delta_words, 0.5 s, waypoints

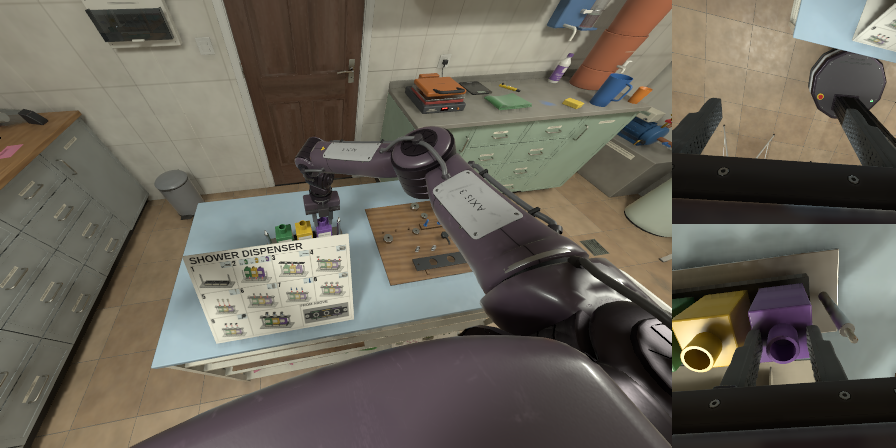R -44 618 492, 0 100 0, 98 0 20, 40. L -541 296 37, 0 100 0, 95 0 30, 110. Base. Head -17 52. Camera 753, 0 79 61, 100 0 0

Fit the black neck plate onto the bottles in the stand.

R right 30 up 34 near 6 ccw 5 open 24 L left 1 near 1 tipaway 0 B500500500 E501500
